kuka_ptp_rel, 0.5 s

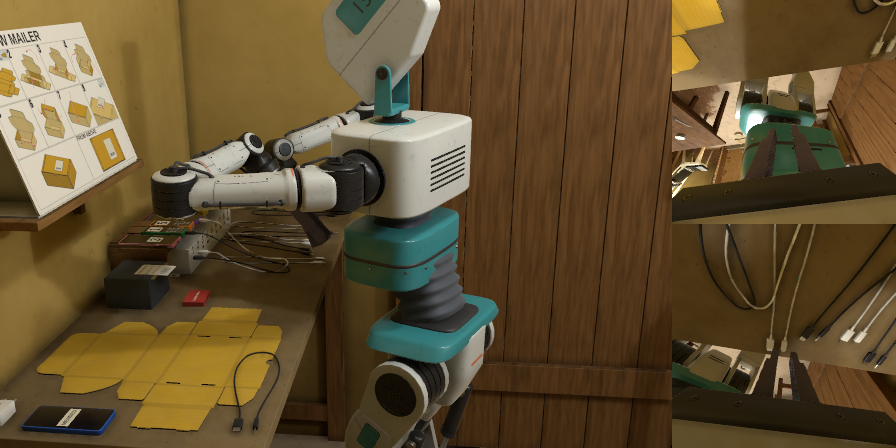R joints 94 25 -102 98 107 -95 -136, 367 -122 56, -31 -16 -94, 47 -88 0, 21. L joints 91 46 -85 126 132 -82 -75, 201 84 159, -58 -29 -76, 45 -89 0, 28. Torso joints 357. Base. Camera -717 1406 703, 53 -79 -31, -84 -55 -2

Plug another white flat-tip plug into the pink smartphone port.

R: PTP_REL {A1 -3.35, A2 -0.71, A3 -2.99, A4 -1.18, A5 -3.36, A6 3.99, A7 -0.42}
L: PTP_REL {A1 -0.03, A2 0.00, A3 -0.03, A4 0.00, A5 -0.05, A6 0.02, A7 -0.02}
